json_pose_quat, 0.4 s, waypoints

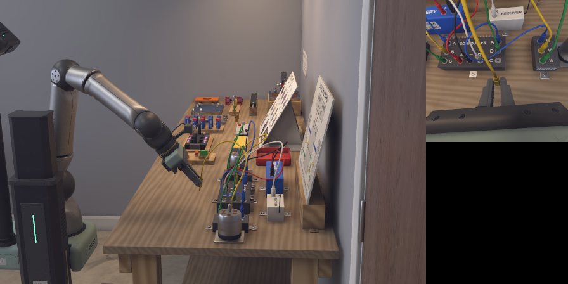R -130 -496 100, 12 -61 -79, -99 -11 -6, 11. Base. Camera -1801 -705 670, 96 9 -26, 9 -100 -2
{"arm": {"position": [-0.130, -0.496, 0.100], "rotation": [0.195, 0.698, -0.637, 0.262], "gripper": 0.011}, "base": [0.000, 0.000, 0.000]}

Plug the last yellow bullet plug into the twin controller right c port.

{"arm": {"position": [-0.132, -0.518, 0.076], "rotation": [0.248, 0.707, -0.594, 0.292], "gripper": 0.000}}
